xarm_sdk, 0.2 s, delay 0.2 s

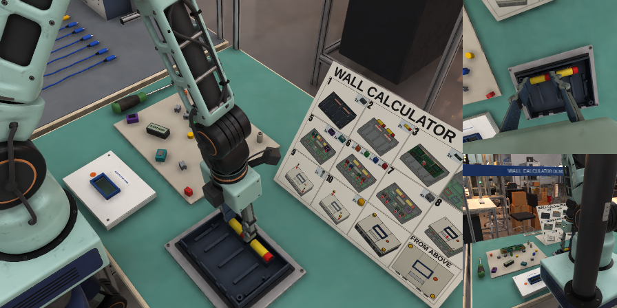R 349 -147 58, 13 0 -99, -1 -100 0, 49. Base. Camera 14 -519 790, 44 52 -73, 76 -65 0
arm.set_servo_cartesian([348.6, -147.5, 58.0, -179.9, -7.6, -0.7])
arm.set_gripper_position(299)
base.move(0.0, 0.0, 0.0)

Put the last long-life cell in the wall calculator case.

arm.set_servo_cartesian([349.4, -148.1, 58.0, -179.9, -7.6, -0.7])
arm.set_gripper_position(392)
base.move(-0.2, -0.2, 0.0)
